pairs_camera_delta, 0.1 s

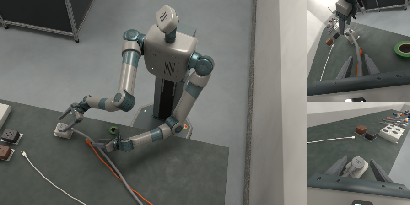R -609 145 1992, -76 58 29, -41 -77 49, 92. L -373 265 1973, -82 2 58, 54 -35 77, 46. Base. Camera 1877, 4 -54 -84

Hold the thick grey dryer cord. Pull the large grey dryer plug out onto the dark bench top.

R: position x=-11 y=+16 z=+16 | L: position x=-16 y=+8 z=+17 rotation rx=-0.1 ry=-0.7 rz=-0.7 | base forward=+0 left=+0 turn_left=+0.0
